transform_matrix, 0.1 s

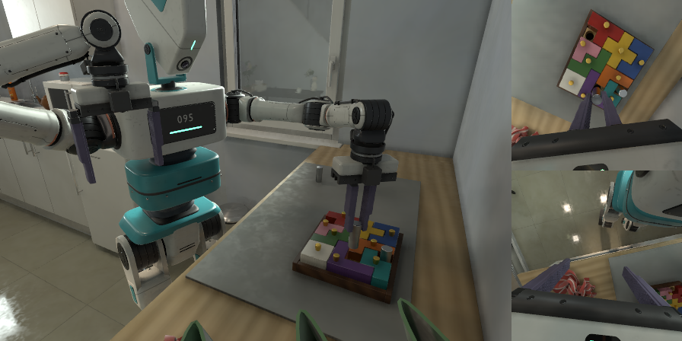R 285 -215 304, 0 0 -100, 0 100 0, 128. L 595 178 144, -1 0 -100, 54 84 -1, 24. Base. Camera 908 -395 537, -70 60 -38, 65 76 -1
right matrix: -1.000 0.001 0.000 0.285 0.001 1.000 0.000 -0.215 0.000 0.000 -1.000 0.304; gripper: 0.128
left matrix: -0.839 0.544 -0.010 0.595 0.544 0.839 -0.005 0.178 0.006 -0.009 -1.000 0.144; gripper: 0.024
base: 0.000 0.000 0.000

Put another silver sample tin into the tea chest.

right matrix: -1.000 0.001 -0.001 0.285 0.001 1.000 0.001 -0.215 0.001 0.001 -1.000 0.304
left matrix: -0.839 0.544 0.000 0.601 0.544 0.839 -0.005 0.176 -0.003 -0.004 -1.000 0.131; gripper: 0.000
